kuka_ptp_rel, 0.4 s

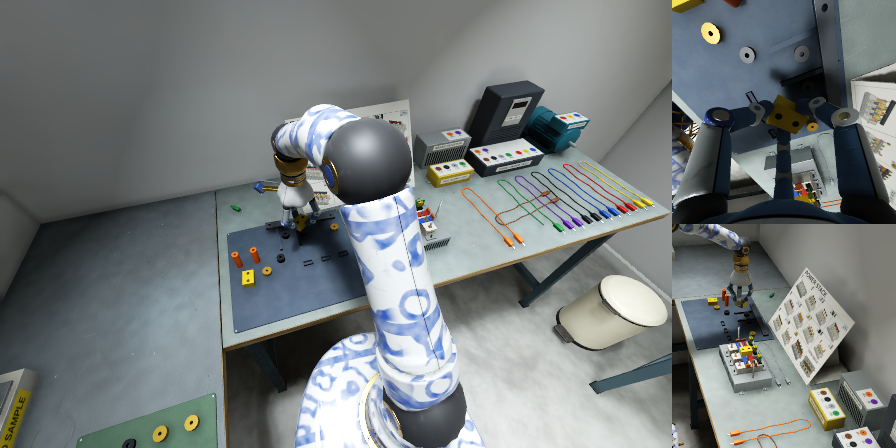R joints -15 30 0 92 1 57 60, 539 132 111, 1 2 -100, 70 -71 -1, 30, tips 0 -22 146, 21 12 146, -20 11 147. Torso joints 523. Base. Camera 16 135 691, 64 -13 -76, -20 -98 0

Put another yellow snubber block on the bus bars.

PTP_REL {A1 11.24, A2 -5.96, A3 1.90, A4 5.01, A5 -1.23, A6 1.06, A7 -27.15}
GRIP(15.2)
